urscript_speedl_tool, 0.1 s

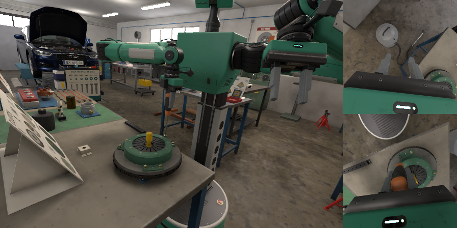R 7 209 737, -1 100 0, 56 1 -83, 29. L 262 61 362, -12 88 -46, -97 0 26, 45. Base. Camera 445, 3 33 94, 100 -9 0

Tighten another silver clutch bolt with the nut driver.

speedl(in_tool([0.002, 0.004, 0.000, -0.02, -0.02, 2.04]), a=5) # right
rq_move(254) # right
speedl(in_tool([0.000, 0.000, 0.000, 0.00, 0.00, 0.00]), a=5) # left
rq_move(150) # left
set_base([0.000, 0.000, 0.00])
